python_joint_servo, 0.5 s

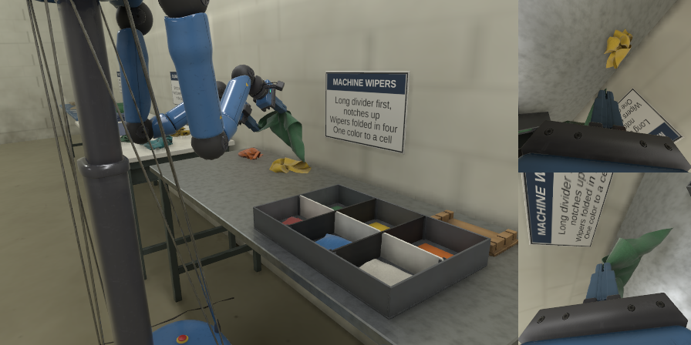R joints -39 5 122 -23 -76 -92, 528 39 334, 80 17 -57, -43 -51 -75, 2. L joints -5 -11 128 -4 -72 -57, 504 196 247, 70 1 -71, 62 47 62, 2. Torso joints 815. Base. Camera -281 -1105 512, 50 82 -29, 85 -53 -5
right.servo_j([-0.681, 0.090, 2.124, -0.398, -1.328, -1.607])
right.gripper.move(0.002)
left.servo_j([-0.083, -0.189, 2.228, -0.073, -1.262, -0.995])
left.gripper.move(0.002)
torso.move(0.815)
base.move(0.000, 0.000, 0.000)

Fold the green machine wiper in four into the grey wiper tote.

right.servo_j([-0.757, 0.054, 2.116, -0.547, -1.183, -1.783])
right.gripper.move(0.000)
left.servo_j([-0.016, -0.323, 2.197, 0.154, -0.965, -0.902])
left.gripper.move(0.000)
